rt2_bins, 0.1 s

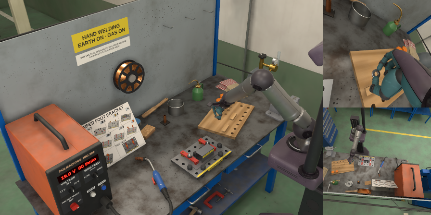R 580 24 119, 0 0 -100, 89 -46 0, 9, tips 18 30 107, 18 63 108, 7 45 63, -10 43 56, -22 42 51. Base. Camera -437 1335 1332, 63 -54 -57, -67 -74 -5

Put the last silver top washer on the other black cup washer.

0 121 145 128 128 128 140 255 128 128 128 128 128 128 128 128 128 128 128 128 128 128 128 128 128 128
